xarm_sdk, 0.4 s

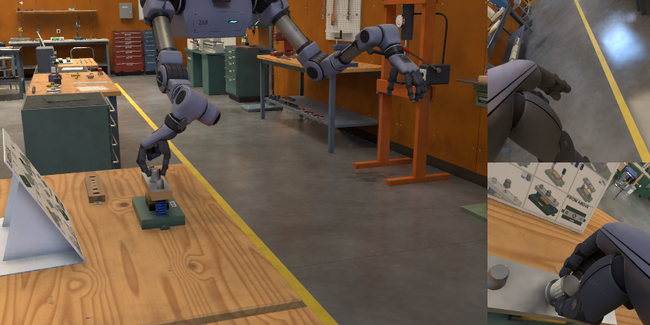R 517 -440 133, 0 0 -100, -52 -85 0, 24, tips 11 26 124, 22 64 125, 5 66 126, -12 42 56, -28 40 50. L 593 424 293, 0 0 -100, -100 0 0, 96, tips 15 12 123, 26 -105 124, 5 -106 125, -16 -106 122, -40 -102 103. Base. Camera 2068 -1019 571, -85 47 -25, 49 87 -1
right.set_servo_cartesian([517.4, -440.0, 132.7, 179.8, -0.2, -31.3])
right.set_gripper_position(214)
right.move_thumb(10.8, 26.1, 124.5)
right.move_index(22.0, 64.0, 125.5)
right.move_middle(5.0, 66.5, 125.8)
right.move_ring(-11.7, 42.4, 56.1)
right.move_little(-27.8, 40.3, 50.4)
left.set_servo_cartesian([592.9, 424.4, 292.6, -180.0, 0.0, -90.0])
left.set_gripper_position(850)
left.move_thumb(15.0, 12.0, 123.1)
left.move_index(25.9, -105.5, 124.4)
left.move_middle(5.0, -106.2, 125.3)
left.move_ring(-16.1, -106.3, 121.7)
left.move_little(-39.7, -102.0, 103.2)
base.move(0.0, 0.0, 0.0)

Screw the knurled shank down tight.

right.set_servo_cartesian([517.0, -438.9, 131.3, 179.9, -0.1, -31.4])
right.set_gripper_position(347)
right.move_thumb(12.2, 18.8, 123.8)
right.move_index(23.1, 74.9, 124.8)
right.move_middle(5.0, 76.4, 125.0)
right.move_ring(-11.7, 41.4, 61.1)
right.move_little(-27.8, 39.3, 54.4)
left.set_servo_cartesian([592.6, 424.8, 292.8, -180.0, 0.0, -90.0])
base.move(-0.1, 0.0, 0.0)
